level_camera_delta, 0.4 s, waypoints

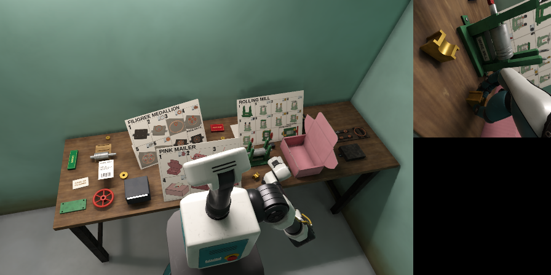R 440 1293 831, 45 87 19, -39 0 92, 18, tips 15 29 124, 24 62 125, 7 61 125, -10 40 65, -21 39 58. Base. Camera 1319, 3 77 63, 100 -3 0

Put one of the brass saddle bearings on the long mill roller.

R507442503499491500485t501515495i499494498m499491497r500500496l501500497 B500500500
